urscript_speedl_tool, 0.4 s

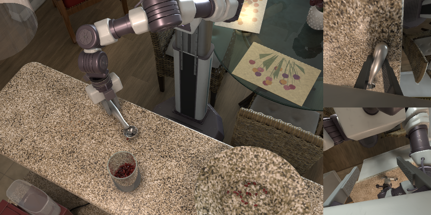R -121 690 949, 19 98 -2, 84 -18 -50, 104. L -224 1054 641, 13 97 -19, 82 0 57, 26. Camera 1058, -4 85 52, 100 5 0

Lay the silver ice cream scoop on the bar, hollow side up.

speedl(in_tool([0.000, -0.001, 0.000, 0.00, 0.00, 0.00]), a=5) # right
rq_move(0) # right
speedl(in_tool([0.002, -0.001, 0.002, 0.00, 0.00, 0.00]), a=5) # left
rq_move(164) # left
